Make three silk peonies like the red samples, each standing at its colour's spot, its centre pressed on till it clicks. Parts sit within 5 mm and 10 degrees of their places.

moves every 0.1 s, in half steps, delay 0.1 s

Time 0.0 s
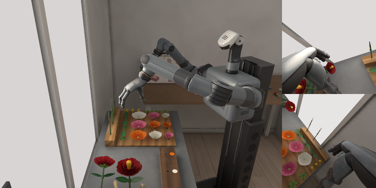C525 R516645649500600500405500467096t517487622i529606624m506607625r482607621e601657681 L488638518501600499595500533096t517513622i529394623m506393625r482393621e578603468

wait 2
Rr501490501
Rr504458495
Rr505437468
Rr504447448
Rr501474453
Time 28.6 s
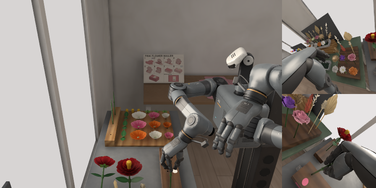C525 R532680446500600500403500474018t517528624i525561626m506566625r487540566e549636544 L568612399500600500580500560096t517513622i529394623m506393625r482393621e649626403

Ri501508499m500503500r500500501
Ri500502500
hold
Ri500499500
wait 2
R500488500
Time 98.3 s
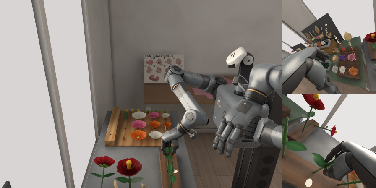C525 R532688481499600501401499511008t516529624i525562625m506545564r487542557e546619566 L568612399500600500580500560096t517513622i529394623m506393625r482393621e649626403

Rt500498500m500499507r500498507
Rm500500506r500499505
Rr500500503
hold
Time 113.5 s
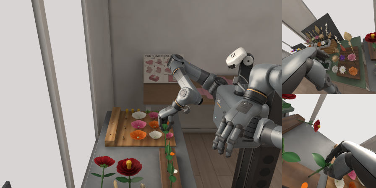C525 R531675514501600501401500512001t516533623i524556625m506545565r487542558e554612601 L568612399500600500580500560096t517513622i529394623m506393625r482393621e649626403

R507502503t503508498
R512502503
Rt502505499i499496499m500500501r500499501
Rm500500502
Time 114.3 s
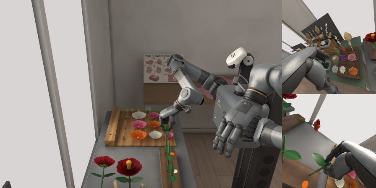C525 R533676514500600501401500512001t517533623i524558625m506544566r487542559e554612602 L568612399500600500580500560096t517513622i529394623m506393625r482393621e649626403

R502520501
R502530501
R500536500
R500538500e493510492
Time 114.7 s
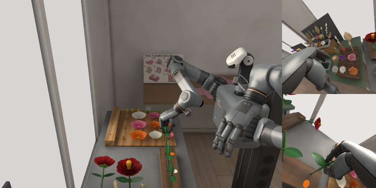C525 R533681514500600501401500512001t517533623i524558625m506544567r487542559e553614601 L568612399500600500580500560096t517513622i529394623m506393625r482393621e649626403

R500534500
R500526500
R500518500t501503499i500496498m500500501r500500501
Rt500501500i500499500m500500501
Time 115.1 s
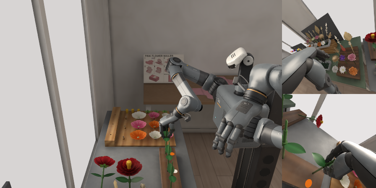C525 R533688514500600501401500512001t517533623i524558625m506544567r487542559e551617600 L568612399500600500580500560096t517513622i529394623m506393625r482393621e649626403

Rt500499500i500501500m500500499r500500499
R500500500t500499500i500502500m500500499r500500499
Rt500498500i500502500
Rt500497500i500503500
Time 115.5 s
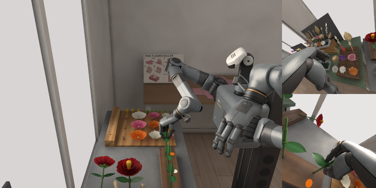C525 R533688514500600501401500512003t516532624i525559625m506544566r487542559e551617600 L568612399500600500580500560096t517513622i529394623m506393625r482393621e649626403

Rt500494500i500507500m500500502r500500501
Rt501494500i501508500m500499505r500499504
Rt501496500i501505500m500500506r500499505
Rm500500505r500499505
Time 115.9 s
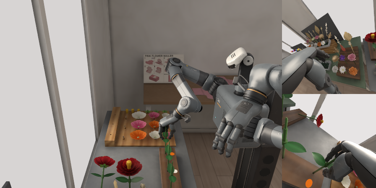C525 R533688514500600501401500512012t517526624i525567625m506544570r487541561e551617600 L568612399500600500580500560096t517513622i529394623m506393625r482393621e649626403

Rm500500504r500499504
hold
Rr500500502
hold
hold
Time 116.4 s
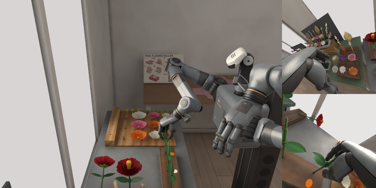C525 R533688514500600501401500512013t517525624i525567625m506544575r487540566e551617600 L568612399500600500580500560096t517513622i529394623m506393625r482393621e649626403

hold
R501488503
R501476503
R500458500500502500500
R500444500500504500500
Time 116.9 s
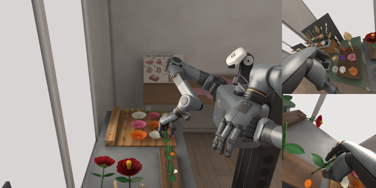C525 R533685515500600501401500512014t517525624i525567625m506544575r487540567e552616600 L568612399500600500580500560096t517513622i529394623m506393625r482393621e649626403

R500436500500504500500
R500434500500504500500
R497436505500504500500e520468505
R493438514502506501500
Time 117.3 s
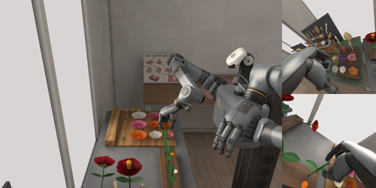C525 R533671514500600501401500515014t517525624i525567625m506544575r487540567e554611601 L568612399500600500580500560096t517513622i529394623m506393625r482393621e649626403

R485448535500506500500
R475460557500506500500
R472468567500506500500
R473470565
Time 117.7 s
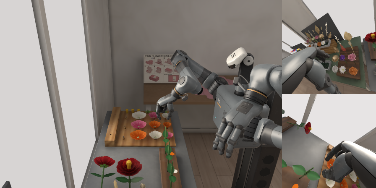C525 R528660525500600501402500520014t517525624i525567625m506544575r487540567e562607611 L568612399500600500580500560096t517513622i529394623m506393625r482393621e649626403

R478474551500502500500
R482480538
R488488525502502501500
R492492516
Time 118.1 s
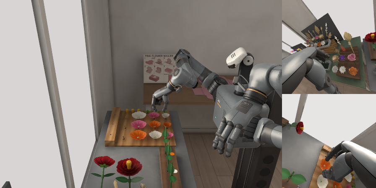C525 R524656533500600500402500521014t517525624i525567625m506544575r487540567e567608618 L568612399500600500580500560096t517513622i529394623m506393625r482393621e649626403

R497496507
hold
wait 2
Rt499496501i500505501
Rt499485502i501518502
